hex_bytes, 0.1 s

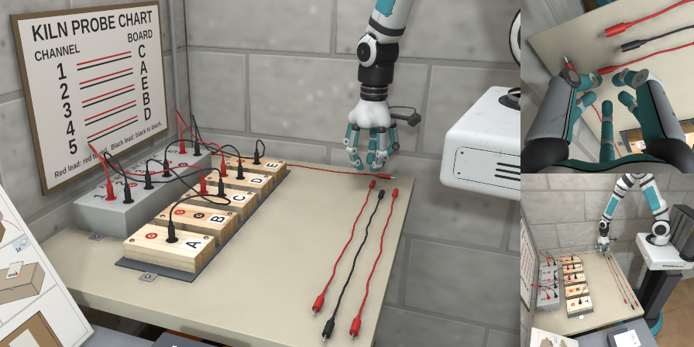R 247 408 1074, 0 100 0, -100 0 5, 34, tips 0 -25 147, 24 -8 147, 15 20 146, -15 20 147, -24 -8 146. Base. Camera 468, 0 38 93, 100 0 0

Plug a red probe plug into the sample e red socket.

8157ED83E800800800C8C800800800800800800800800800800800800800800800800800800
